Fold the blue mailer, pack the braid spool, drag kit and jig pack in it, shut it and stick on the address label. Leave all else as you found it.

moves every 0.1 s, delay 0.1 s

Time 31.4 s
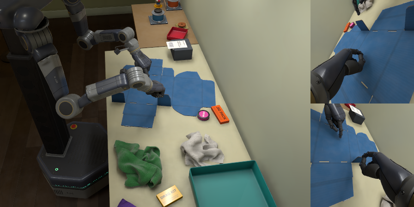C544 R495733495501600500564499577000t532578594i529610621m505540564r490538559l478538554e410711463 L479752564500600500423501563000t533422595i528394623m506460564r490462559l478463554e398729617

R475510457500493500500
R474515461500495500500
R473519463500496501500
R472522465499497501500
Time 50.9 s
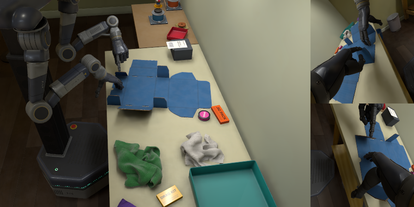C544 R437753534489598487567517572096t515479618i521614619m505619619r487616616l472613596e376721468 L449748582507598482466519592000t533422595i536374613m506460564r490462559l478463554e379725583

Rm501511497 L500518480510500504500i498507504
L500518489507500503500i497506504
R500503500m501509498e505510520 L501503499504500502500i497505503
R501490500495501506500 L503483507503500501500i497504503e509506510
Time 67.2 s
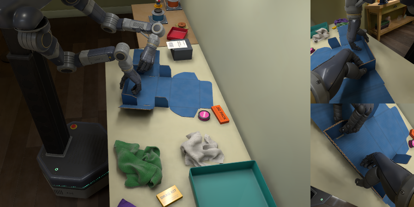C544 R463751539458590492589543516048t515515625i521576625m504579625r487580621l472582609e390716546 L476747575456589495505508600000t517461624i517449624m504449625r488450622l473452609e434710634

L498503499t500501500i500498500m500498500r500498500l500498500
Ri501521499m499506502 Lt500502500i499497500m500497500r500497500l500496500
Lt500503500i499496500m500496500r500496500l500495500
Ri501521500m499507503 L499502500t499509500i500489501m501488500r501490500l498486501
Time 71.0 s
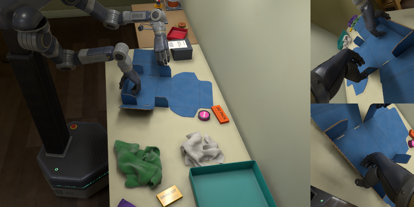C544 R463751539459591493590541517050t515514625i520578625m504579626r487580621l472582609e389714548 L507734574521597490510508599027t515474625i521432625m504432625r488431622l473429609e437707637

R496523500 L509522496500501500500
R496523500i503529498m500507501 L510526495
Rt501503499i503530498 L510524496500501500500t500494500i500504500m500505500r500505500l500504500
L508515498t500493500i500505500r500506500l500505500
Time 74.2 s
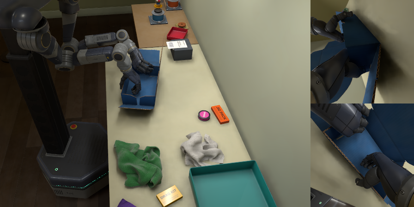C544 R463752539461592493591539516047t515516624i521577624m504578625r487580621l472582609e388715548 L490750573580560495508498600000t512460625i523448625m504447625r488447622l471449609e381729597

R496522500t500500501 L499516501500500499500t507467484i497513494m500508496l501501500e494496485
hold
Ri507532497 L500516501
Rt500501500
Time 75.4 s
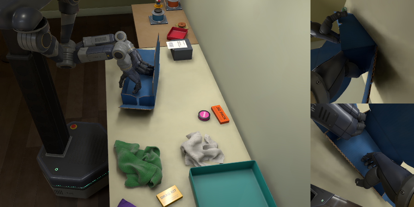C544 R463749539459591493590541515068t515515624i527602623m502592628r487580621l472582609e389713550 L490751573581559497506497600000t511460625i523448625m503448625r488447622l472448609e379728593

R499467500501500495500i495487503m501503499e501490510
R496458499502500492500t500498500i493477505m503490500e498491509
R496453495502499489500t500501500i494501500m502502498r500498500l500498500e497484515
R497460480504494488500t500502500i498505501m501496498e504487511
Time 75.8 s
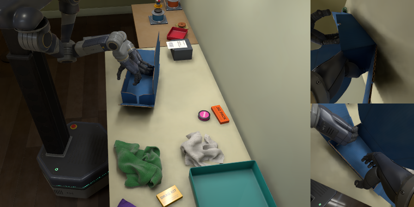C544 R462733539469595495594531515070t515509624i522593625m503595627r487585621l472587609e389709555 L490751573581559496507498600000t511460625i523448625m503448624r488448621l472449609e378728592

R497474466505490488500i499498500m501492498e514497500
R499488468504491492500i500484501e516500497
R500497478502494496500i500488500m500489500e513497500
R501500485501495497500i500490500m500495500e511495502
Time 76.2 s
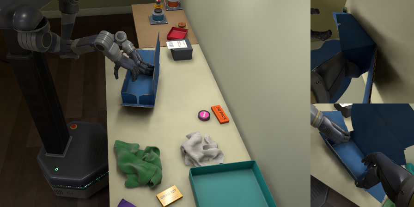C544 R462723527484599498595516528063t515511624i521590625m504588625r487583621l472585609e393705558 L490751573581559496507498600000t511460625i523448625m503448624r488448621l472449609e378727592

R502500487501496497500i500495500m500495500e512489506
R503499487501497497500i500495500m500498500e518461525 L501512500
R500501491501497499500t500502500i501500500m500499500e519437537
Rt500500501i500498500e511453524
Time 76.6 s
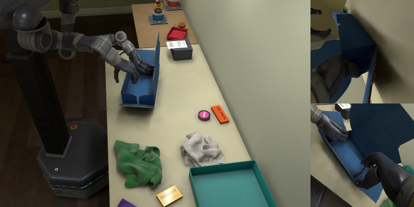C544 R463723521489599500594511533057t515511624i521584625m504583625r487583621l472585609e399697563 L490751573581558496507498600000t511460625i523448625m503448624r488448621l472449609e378727592

R499502501t500499500
Rt500499500
hold
hold
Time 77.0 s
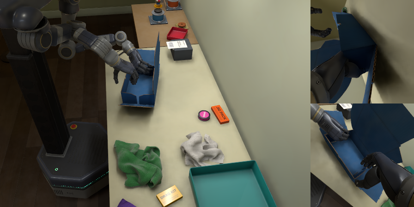C544 R462724521488599500593512535056t515511624i521582625m504583625r487583621l472585609e402685569 L490751573581558496507498600000t511460625i523448625m503448624r488448621l472449609e378727592

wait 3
R501501500
hold
hold
R500501501500500499500e497506498
R497501502502500492500e484519496 L502511499
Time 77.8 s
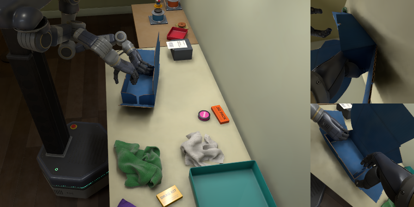C544 R462724521488599499593512535056t515511624i521582625m504583625r487583621l472585609e402685568 L490751573581558496507498600000t511460625i523448625m503448624r488448621l472449609e378727592

R493502503505500484500e468531492 L504511498499501496500
R491502502506500481500e458535488
R491502502506500481500e452532486
R493502500506499481500e452528484
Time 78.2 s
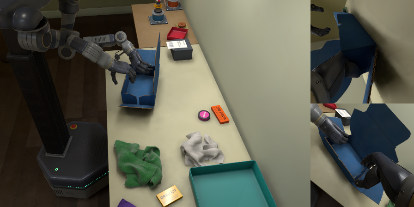C544 R460724522507600505593492535056t515511624i521582625m504583625r487583621l472585609e390696565 L490751573582558496507498600000t512460625i523448625m503448624r488448622l472449609e378727592

R495502494505498482500e465520484
R500500478503494488500e503529473
R504499465501490494500e532541455
R505500468500490499500e532536454
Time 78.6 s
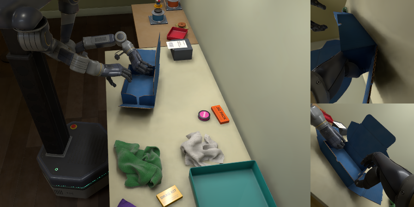C544 R458724518531594512587467537056t515511624i521582625m504583625r487583621l472585609e378708556 L490751573582558496507498600000t512460625i523448625m503448624r488448622l472449609e378727593

R504501479500494501500e518522465
R504500486500496501500e510517470
R504499487500496501500e502519464
R504500486499496501500e486524447
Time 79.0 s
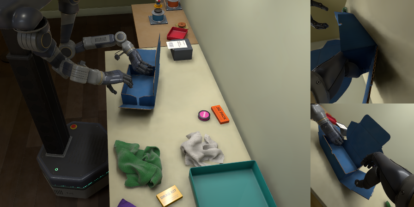C544 R460724508530594516582466547056t515511624i521582625m504583625r487583621l472585609e388720539 L490751573582558496507498600000t512460625i523448624m503448624r488448622l472449609e378727592

R503500486499496501500e472525430
R503500486499496501500e464518417
R503501485500495501500e464505409
R504501481500494501500e473493414
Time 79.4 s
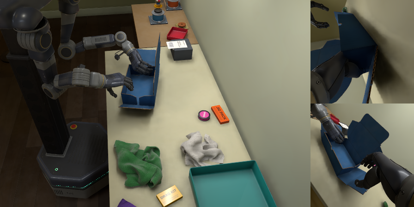C544 R460724502527595516579468552056t515511624i521582625m504583625r487583621l472585609e378730510 L490751573582558496507498600000t512460625i523448624m503448624r488448622l472449609e378727592

R505499478499494501500e490488435
R506498477499494501500e502489456
R506499477499493501500e505489464
R506500467498490502500
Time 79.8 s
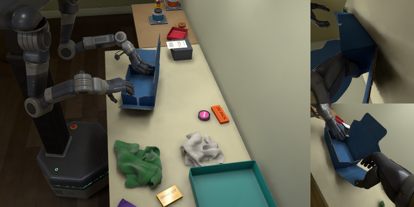C544 R461723492524595518574470560056t515511624i521582625m504583625r487583621l472585609e372726480 L490751573582558496507498600000t512460625i523448625m503448624r488448622l472449609e378728592

R507499456498487503500
R508497455498487503500
R508497461498488502500
R506499477499493501500
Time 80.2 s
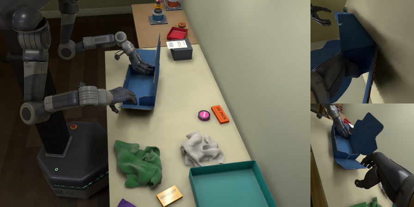C544 R463723475517597519564474573056t515511624i521582625m504583625r487583621l472585609e376716460 L490751573582558496507498600000t512460625i523448624m503448624r488448622l472449609e378728592

R503500493
hold
R501500502499500500500
R501501501
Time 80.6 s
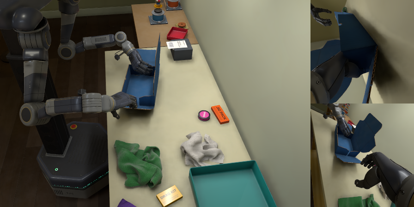C544 R465722469515597520559475577056t515511624i521582625m504583625r487583621l472585609e379712455 L490751573582558496507498600000t512460625i523448625m503448624r488448622l472449609e378728592

R505511500502498499500
R509524500506497497500
R513535499509495494500e503507510
R516541498510494493500
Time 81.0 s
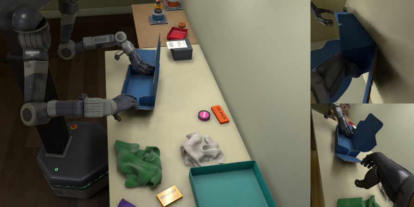C544 R466727469517596524557471577056t515511624i521582625m504583625r487583621l472585609e379714457 L490751573582558496507498600000t512460625i523448624m503448624r488448622l472449609e378728592

R515540499509494493500
R513533499508495494500
R508520499
R503508500501499499500
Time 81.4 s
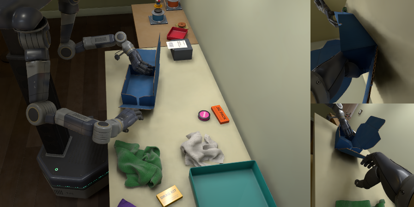C544 R472743468523589539546455576056t515511624i521582625m504583625r487583621l472585609e384716459 L490751573582558496507498600000t512460625i523448625m503448624r488448622l472449609e378727592

R501501501
hold
hold
hold
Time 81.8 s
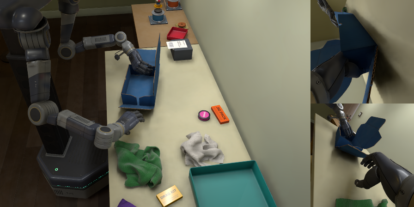C544 R473745468524588540545453576056t515511624i521582625m504583625r487583621l472585609e385716459 L490751573582558496507498600000t512460625i523448625m503448624r488448622l472449609e378727592

hold
R502500501
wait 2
R501500502
hold
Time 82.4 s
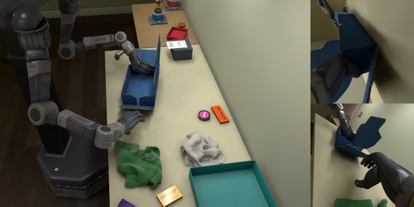C544 R473745468524588540545453576056t515511624i521582625m504583625r487583621l472585609e385716459 L490751573582558496507498600000t512460625i523448625m503448624r488448622l472449609e378727592

R502500506501499499500t500497500i500504500m500503500r500504500l500504500
R506499516504497497500
R509497526507495496500t500497500i500503500r500503500
R510496530508494495500
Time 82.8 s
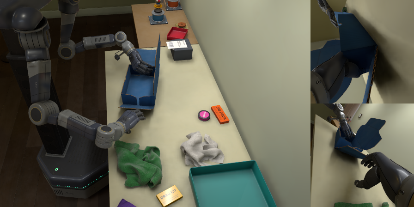C544 R474745471525587543542450576061t515509624i521585625m504585625r487586621l472589609e386716460 L490751573582558496507498600000t512460625i523448625m503448624r488448622l472449609e378727592

R509495531508494494500t500495500i500505500m500505500r500505500l500504499e507503506
R507492530509493493500t500495500e506503505
R506490529510493492500t500494500i500505500m500507500r500505500l500504498e508503506
R506490530509492491500t500495500i500504500m500506500r500504500l500504498
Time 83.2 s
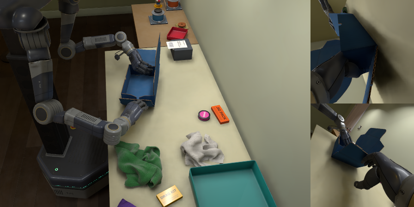C544 R477742485527578556530438572069t515505624i521590626m504589625r487590621l472591609e389718463 L490751573582558496507498600000t512460625i523448625m503448624r488448622l472449609e378727592

R507492531507492492500t500499500i500500499m500503500r500501500l500502499
R507495532505491494500i500499500r500499500
R507498533502491495500t500506500i500495500m500493500r500493500l500495501
R507501533499491496500t500505500i500494500m500489500r500495500l499496500
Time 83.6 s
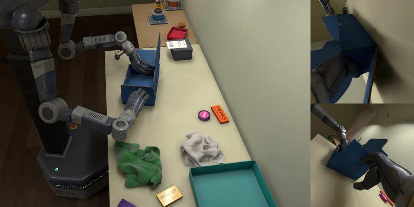C544 R480737498528568568514427567075t515502624i521590625m504593625r487592621l473590609e394719466 L490751573582558496507498600000t512460625i523448625m503448624r488448622l472449609e378727592

R507503533497491497500t500504500m500495500r500495500l499498500
R507504533495493497500t500504500i500496500m500495500r500495500l499502499e511498500
R505505529495495497500t500504500l499503498
R503504517496498499500t500504500l499503498
